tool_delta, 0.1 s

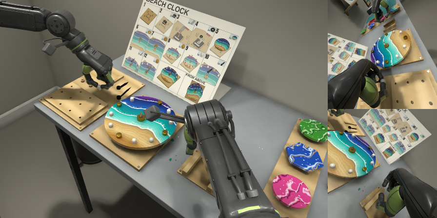R 98 493 401, 0 100 0, 21 0 98, 8, tips 17 30 106, 18 64 108, 6 43 74, -10 41 66, -22 39 60. L -180 502 630, -2 100 0, -97 -2 24, 1, tips 18 -34 106, 18 -57 108, 7 -44 63, -10 -42 57, -22 -42 51. Base. Camera 571, 4 68 73, 100 -6 0

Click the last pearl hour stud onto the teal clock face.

R551500499499500487501t500500500i500499500m500500500r500500499l500500500 L491448500501499503499t500496498i500505498m500500499r500500500l500500500 B500500500
